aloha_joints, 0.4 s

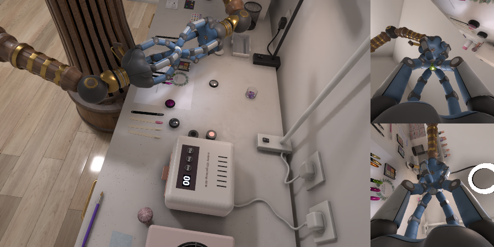R joints 55 42 -97 79 140 -58 -47, 637 14 908, 1 100 -1, 84 -1 53, 20, tips 0 -17 177, 21 -5 179, 5 22 178, -20 4 177. L joints 61 39 -93 78 134 -67 -120, 635 52 909, 1 -100 0, 32 0 -95, 17, tips 0 18 178, 18 -1 177, -3 -19 177, -22 3 178. Torso joints 391. Camera 1131 -360 1442, -40 38 -84, 61 79 7
[1.069, 0.684, -1.616, 1.369, 2.345, -1.163, -2.096, 0.09, 0.000, 0.018, 0.178, 0.018, -0.001, 0.177, -0.003, -0.019, 0.177, -0.022, 0.003, 0.178, 0.966, 0.726, -1.688, 1.387, 2.443, -1.004, -0.820, 0.10, 0.000, -0.017, 0.177, 0.021, -0.005, 0.179, 0.005, 0.022, 0.178, -0.020, 0.004, 0.177, 0.391]

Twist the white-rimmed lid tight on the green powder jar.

[1.056, 0.678, -1.617, 1.375, 2.340, -1.152, -2.102, 0.01, 0.000, 0.011, 0.174, 0.006, 0.000, 0.171, 0.000, -0.008, 0.171, -0.007, 0.000, 0.171, 0.963, 0.724, -1.689, 1.389, 2.441, -1.007, -0.809, 0.02, 0.000, -0.015, 0.176, 0.013, 0.000, 0.176, 0.000, 0.014, 0.175, -0.014, 0.000, 0.175, 0.391]
